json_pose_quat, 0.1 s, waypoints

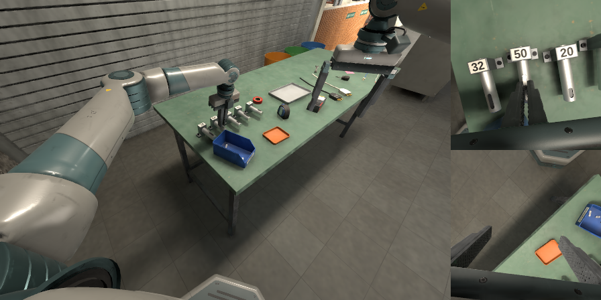R 657 -192 277, 0 0 -100, 0 100 0, 128. L 773 206 64, 10 13 -99, 78 -62 0, 7. Camera 134 20 564, 67 18 -72, 25 -97 0
{"right": {"position": [0.657, -0.192, 0.277], "rotation": [0.001, 0.000, -1.000, 0.000], "gripper": 0.128}, "left": {"position": [0.773, 0.206, 0.064], "rotation": [0.036, -0.897, -0.434, -0.074], "gripper": 0.007}}

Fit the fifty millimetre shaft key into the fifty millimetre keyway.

{"right": {"position": [0.657, -0.191, 0.277]}, "left": {"position": [0.774, 0.207, 0.061], "rotation": [0.047, -0.895, -0.433, -0.096], "gripper": 0.000}}
